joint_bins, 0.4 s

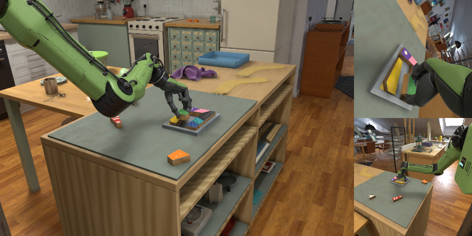R joints 6 39 90 -79 27, 455 -513 78, -27 -34 -90, 83 -56 -3, 32, tips 15 22 124, 23 72 125, 6 67 125, -10 43 56. Torso joints 791. Base. Camera -588 -672 516, 90 15 -40, 15 -99 -3

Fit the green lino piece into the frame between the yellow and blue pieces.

130 124 114 140 131 45 128 128 128 128 128 128 128 128 128 128 128 128 128 128 128 128
